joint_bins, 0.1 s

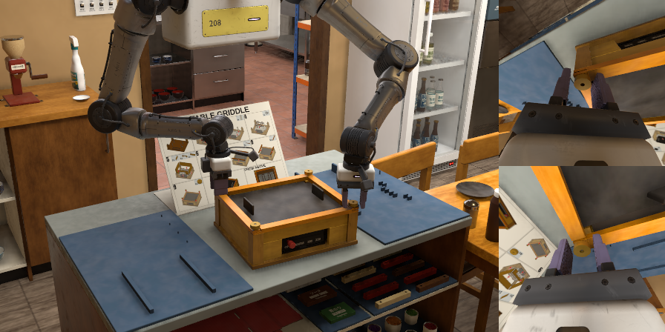R joints -23 17 -40 119 -2 -92 147, 161 -102 130, 0 0 -100, 97 -26 0, 36. L joints 49 34 -93 90 53 -66 -150, 433 167 131, 0 0 -100, -57 -82 0, 36. Torso joints 653. Base. Camera 1552 -826 846, -79 47 -38, 51 86 0

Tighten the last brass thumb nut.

137 134 118 127 134 126 103 99 122 128 137 127 126 124 164 98 128 128 128 128
